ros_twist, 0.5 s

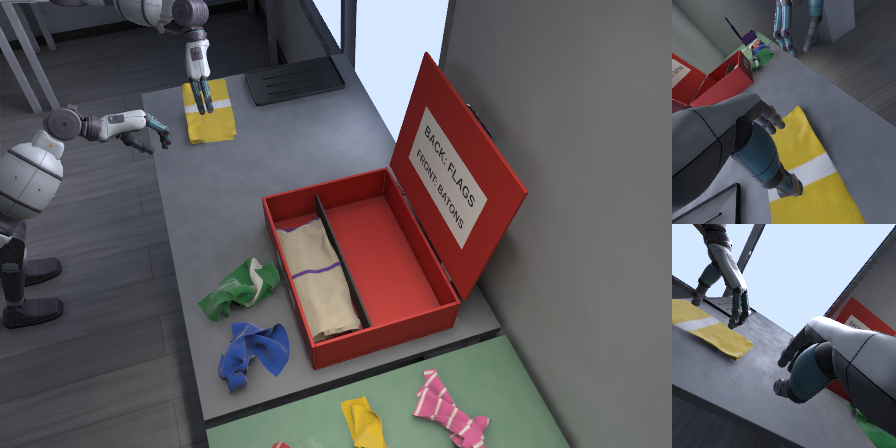R 666 -295 115, 43 0 -90, 90 1 43, 24, tips 21 36 153, 30 80 155, 6 80 155. L 830 -73 68, -1 -2 -100, 5 100 -2, 100, tips 21 2 153, 30 -118 155, 5 -118 155. Base. Camera 756 -1591 1254, 20 59 -78, 95 -32 0

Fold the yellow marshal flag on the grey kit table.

right_twist: {linear: {x: 0.000, y: 0.000, z: 0.000}, angular: {x: 0.00, y: 0.00, z: 0.00}}
right_gripper: {position: 0.024}
right_thumb: {thumb_x: 0.000, thumb_y: 0.000, thumb_z: 0.000}
right_index: {index_x: 0.000, index_y: 0.000, index_z: 0.000}
right_middle: {middle_x: 0.000, middle_y: 0.000, middle_z: 0.000}
left_twist: {linear: {x: 0.015, y: 0.026, z: -0.063}, angular: {x: 0.02, y: 0.00, z: -0.02}}
left_gripper: {position: 0.100}
left_thumb: {thumb_x: 0.000, thumb_y: 0.000, thumb_z: 0.000}
left_index: {index_x: 0.000, index_y: 0.000, index_z: 0.000}
left_middle: {middle_x: 0.000, middle_y: 0.000, middle_z: 0.000}
cmd_vel: {linear: {x: 0.000, y: 0.000}, angular: {z: 0.000}}
